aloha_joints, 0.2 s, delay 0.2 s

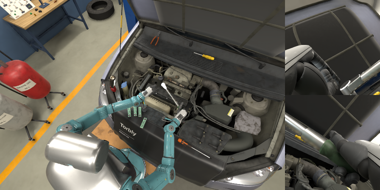R joints 37 21 -38 78 -38 -41 88, 687 -221 974, 72 2 -69, 66 -30 69, 0, tips 67 98 74, 22 35 72, 5 32 62. L joints 51 11 -55 54 60 31 -22, 708 40 1057, 89 -36 -27, -23 14 -96, 0, tips 21 -44 80, 17 -48 125, 6 -43 75. Torso joints 369. Base. Camera 200 -247 2006, 35 33 -88, 59 -81 -7
[0.888, 0.187, -0.962, 0.947, 1.049, 0.549, -0.378, 0.00, 0.021, -0.044, 0.080, 0.017, -0.048, 0.125, 0.006, -0.043, 0.075, 0.647, 0.361, -0.661, 1.363, -0.671, -0.713, 1.533, 0.00, 0.067, 0.098, 0.074, 0.022, 0.035, 0.072, 0.005, 0.032, 0.062, 0.369, 0.000, 0.000, 0.000]

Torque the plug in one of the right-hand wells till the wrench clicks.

[0.888, 0.187, -0.963, 0.947, 1.049, 0.550, -0.377, 0.00, 0.021, -0.045, 0.081, 0.017, -0.048, 0.125, 0.006, -0.043, 0.074, 0.753, 0.398, -0.694, 1.205, -0.772, -0.477, 1.604, 0.00, 0.064, 0.096, 0.080, 0.022, 0.036, 0.065, 0.005, 0.039, 0.055, 0.369, 0.000, 0.000, 0.000]
